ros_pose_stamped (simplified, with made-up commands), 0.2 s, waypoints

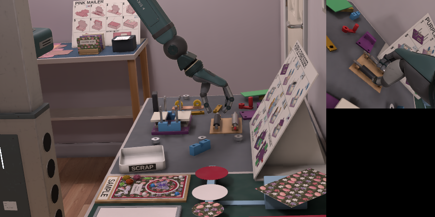R 39 -665 60, -9 -4 -100, 7 -100 3, 33, tips 15 23 124, 24 71 125, 6 71 125. Base. Camera -1610 -859 591, 93 21 -30, 19 -98 -8
pose: {position: {x: 0.0390, y: -0.6647, z: 0.0596}, orientation: {x: 0.998, y: 0.035, z: -0.046, w: 0.017}}
gripper: {position: 0.0330}
thumb: {thumb_x: 0.0151, thumb_y: 0.0226, thumb_z: 0.1241}
index: {index_x: 0.0236, index_y: 0.0705, index_z: 0.1255}
middle: {middle_x: 0.0063, middle_y: 0.0707, middle_z: 0.1253}
base: {forward: 0.0000, left: 0.0000, turn_left: 0.000}

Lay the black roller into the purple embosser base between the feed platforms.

pose: {position: {x: 0.0392, y: -0.6644, z: 0.0520}, orientation: {x: 0.998, y: 0.035, z: -0.046, w: 0.017}}
gripper: {position: 0.0324}
thumb: {thumb_x: 0.0153, thumb_y: 0.0226, thumb_z: 0.1238}
index: {index_x: 0.0234, index_y: 0.0707, index_z: 0.1256}
base: {forward: -0.0001, left: 0.0000, turn_left: 0.000}
